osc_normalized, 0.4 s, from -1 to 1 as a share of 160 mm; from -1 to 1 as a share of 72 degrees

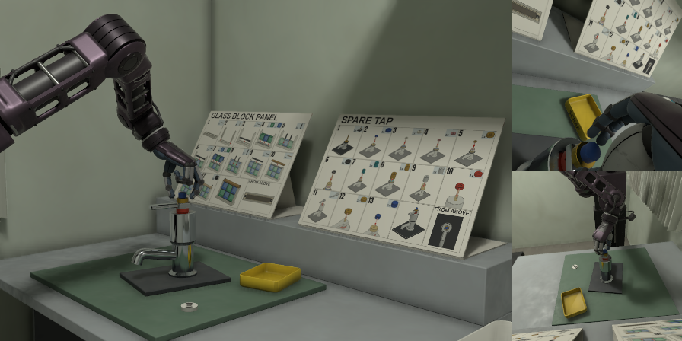R 557 -85 1004, 0 0 -100, 72 -69 0, 32, tips 13 17 105, 20 62 106, 5 62 105, -8 33 56, -18 33 50. Camera -186 -1143 1202, 67 74 -11, 74 -67 1

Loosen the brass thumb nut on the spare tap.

[0.002, 0.003, -0.020, 0.001, 0.000, 0.007, 0.85, 0.000, 0.016, 0.001, 0.000, -0.037, 0.000, 0.000, -0.030, 0.000, 0.000, 0.000, 0.000, 0.000, 0.000, 0.000]
